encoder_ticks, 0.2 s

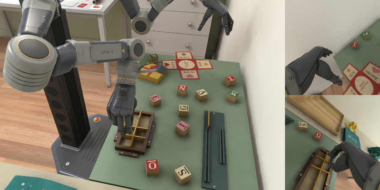R joints 56 77 -116 112 45 -104 150, 379 -320 65, 4 -3 -100, 7 -100 3, 17, tips 15 31 124, 24 62 126, 6 62 125, -10 41 66, -21 39 59. L joints 5 36 -2 97 3 -96 -2, 562 219 173, 0 0 -100, -100 0 0, 96, tips 15 12 123, 21 -106 124, 4 -106 125, -13 -107 122, -28 -104 102. Torso joints 597. Base. Camera 589 -789 626, -25 72 -65, 95 32 -1
2691,2919,723,3318,2560,867,3755,17,15,31,124,24,62,126,6,62,125,-10,41,66,-21,39,59,2107,2456,2028,3150,2083,959,2024,96,15,12,123,21,-106,124,4,-106,125,-13,-107,122,-28,-104,102,597,0,0,2048

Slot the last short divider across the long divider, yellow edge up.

2674,2955,744,3335,2561,891,3678,17,15,31,124,24,62,125,6,63,125,-10,41,66,-21,39,59,2107,2456,2028,3149,2083,960,2024,96,15,12,123,21,-106,124,4,-106,125,-13,-107,122,-28,-104,102,597,0,0,2048
